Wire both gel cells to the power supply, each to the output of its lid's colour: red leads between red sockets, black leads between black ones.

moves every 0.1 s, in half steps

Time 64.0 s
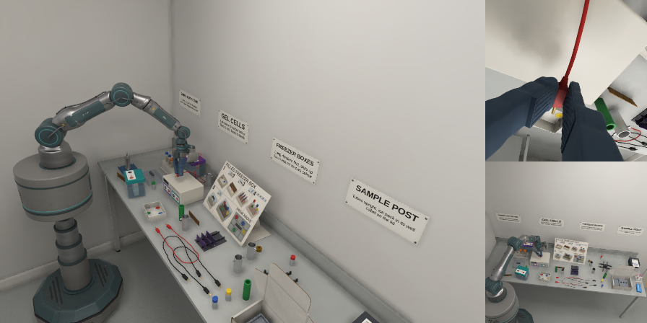C527 R427727640498596471578483439011e352609639

R481476493500500506500
R475468489498500507500
R470458486498500510500
R463450484499500511500
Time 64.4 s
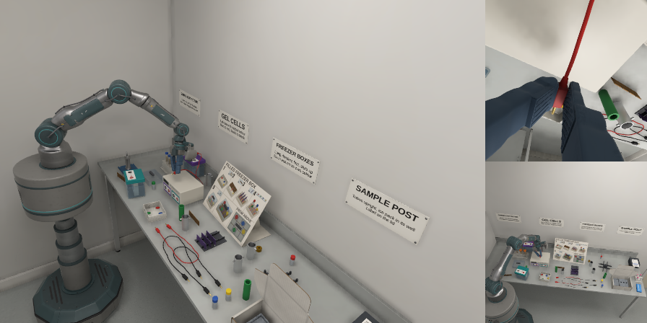C527 R422721638493595470578486440011e350604638

R461438488500498513500
R460428492500496513500
R462418497502496512500
R464412503505496509500
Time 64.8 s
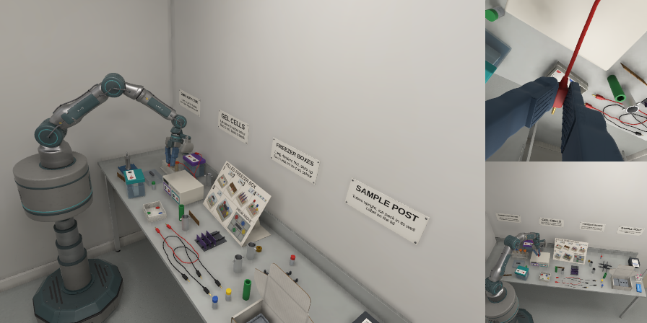C527 R415706636486594470581493441011e344595635

R468408511505494506500
R477406519507492502500
R486404529509490499500
R492404534511488495500
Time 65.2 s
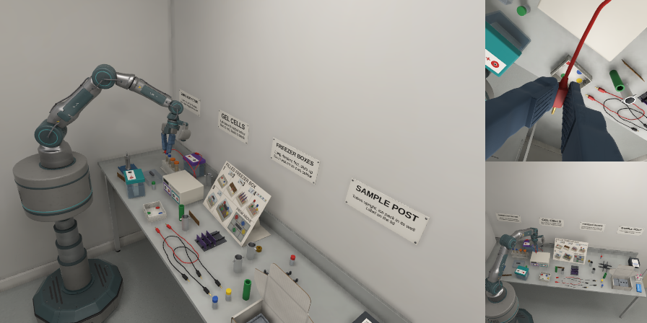C527 R410687639486596474584498446011e334585634

R497404543512486492500
R502402546513484490500
R507404549513484486500
R512406548514484484500
